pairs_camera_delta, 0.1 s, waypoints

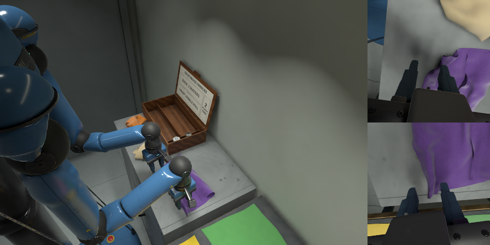R -2 314 903, 4 75 66, 82 -40 40, 39. L -121 202 1039, 3 75 66, 83 -39 40, 36. Base. Camera 880, 0 -76 -65

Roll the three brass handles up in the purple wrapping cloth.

R: position x=-2 y=+14 z=+9 rotation rx=-1.1 ry=-1.2 rz=+1.4 grip=-16 | L: position x=+3 y=+8 z=+11 rotation rx=-1.1 ry=-0.8 rz=+0.9 | base forward=+0 left=+0 turn_left=+0.0
